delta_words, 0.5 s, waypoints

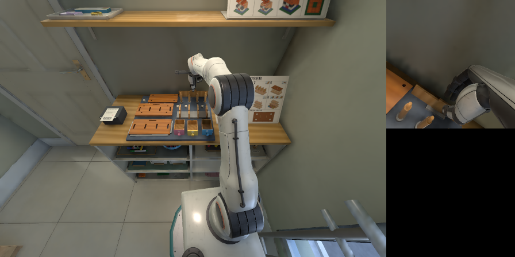R 0 536 846, 0 99 13, -1 -13 99, 20, tips 21 46 177, 33 87 178, 9 87 178, -14 57 94, -30 55 85. Base. Camera 655, 0 77 64, 100 0 0

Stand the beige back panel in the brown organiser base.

R right 1 down 19 away 7 open 1t500500500i500500500m500500500r500501500l501500499 B500500500
